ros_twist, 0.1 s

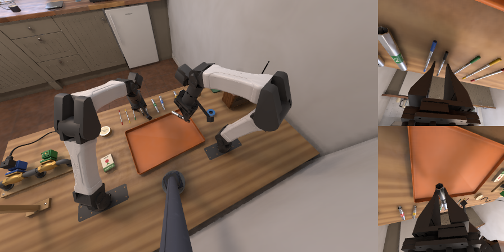R 232 -170 113, 12 39 -92, -47 83 29, 16. L 474 34 14, 45 4 -89, -12 99 -1, 26. Camera -98 -28 630, 48 -22 -85, -42 -91 0

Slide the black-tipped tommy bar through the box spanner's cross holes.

right_twist: {linear: {x: 0.000, y: 0.000, z: 0.000}, angular: {x: 0.00, y: 0.00, z: 0.00}}
right_gripper: {position: 0.006}
left_twist: {linear: {x: 0.002, y: 0.016, z: -0.001}, angular: {x: 0.06, y: 0.00, z: 0.01}}
left_gripper: {position: 0.000}
